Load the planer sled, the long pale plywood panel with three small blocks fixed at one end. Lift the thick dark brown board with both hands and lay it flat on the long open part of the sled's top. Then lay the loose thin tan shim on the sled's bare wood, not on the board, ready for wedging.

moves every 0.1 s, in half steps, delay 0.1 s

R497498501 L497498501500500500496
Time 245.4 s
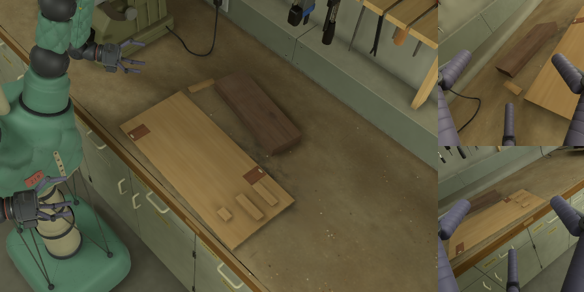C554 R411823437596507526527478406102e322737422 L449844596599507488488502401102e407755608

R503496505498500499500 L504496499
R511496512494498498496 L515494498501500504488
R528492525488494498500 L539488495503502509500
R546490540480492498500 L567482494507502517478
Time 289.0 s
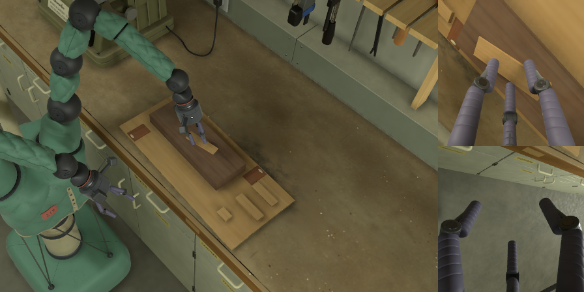C554 R440867459559581498581441497080e332769458 L502866518529591470406521473038e414769567

L502488365498548499500
L499518374498544499500
L499552389498540499500
L499584416498530499500
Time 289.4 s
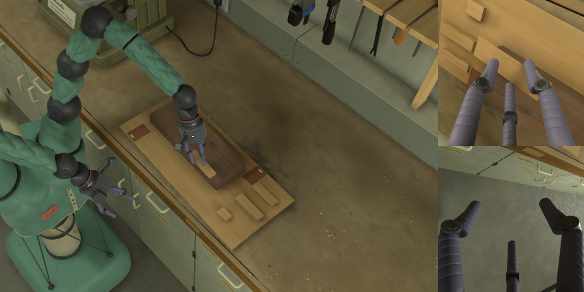C554 R440867459559581498581441497080e332769458 L503868497520591464402521498038e424772560

L501598444498522499500
L499596470e565530468
L498588487
L497570497
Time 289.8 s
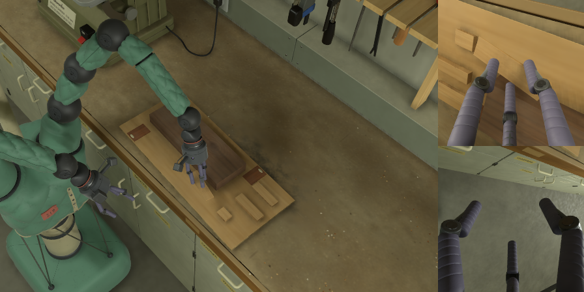C554 R440867459559581498581441497080e332768458 L503883489516591461402521508038e433777555

L496558499
L497538501
L497524501
L497510501
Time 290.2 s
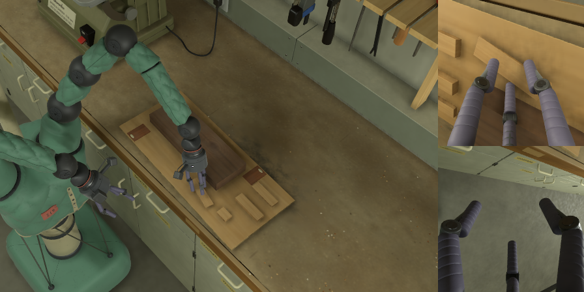C554 R440867459559581498581441497080e332768458 L503893489516591461402521508038e439780552

hold
hold
L496498499500500500516
hold
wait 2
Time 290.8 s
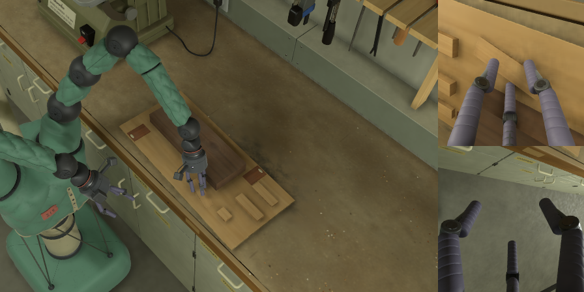C554 R440867459559581498581441497080e332768458 L503893489517591461403521508038e439781552

hold
hold
hold
L497492503
L497480503
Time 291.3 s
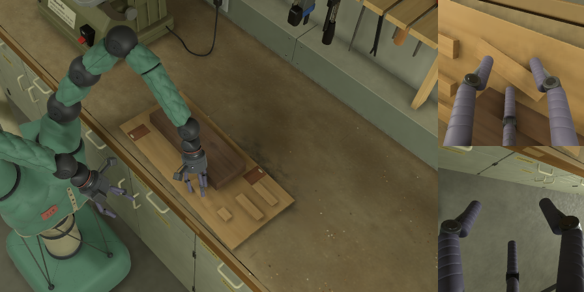C554 R440867459559581498581441497080e332768458 L503893489517591461403521508053e439781552

L497458503
L497434501501500498504
L493416502504498495500
L487404507507496492510
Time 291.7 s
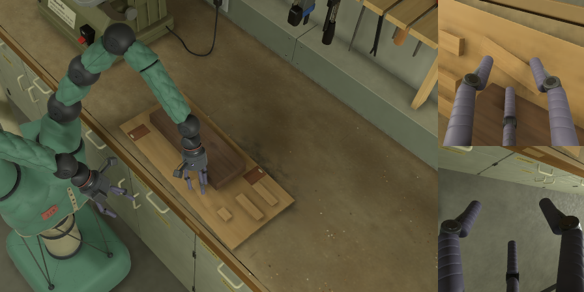C554 R440867459559581498581441498080e332768458 L503887489517591461403521508054e435777554

L480396511511492485500
L474390515513488479507
L472398514515488478500
L475412513512490481500
